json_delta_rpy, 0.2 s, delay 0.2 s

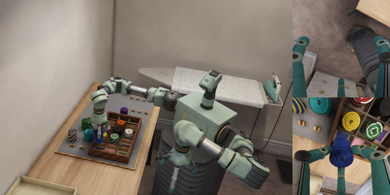R 425 -403 963, 0 0 -100, -47 88 0, 48, tips 0 -31 146, 28 16 147, -28 16 146. L 422 164 1126, 0 0 -100, 0 -100 0, 142, tips 0 82 147, 71 -41 147, -71 -41 147. Base. Camera 1119 604 2014, -61 -58 -54, -73 67 10

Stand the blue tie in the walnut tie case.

{"right": {"position": {"x": 0.6, "y": 0.0, "z": -1.4}, "grip": 0.24}}
